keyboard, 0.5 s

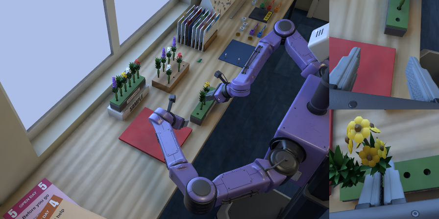R 205 1120 1040, -60 71 36, 51 0 86, 8. L 65 1078 869, 36 72 60, 86 0 -51, 68. Base. Camera 1225, 0 76 65, 100 -1 0

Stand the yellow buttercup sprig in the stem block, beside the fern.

R> d1 f21 x2
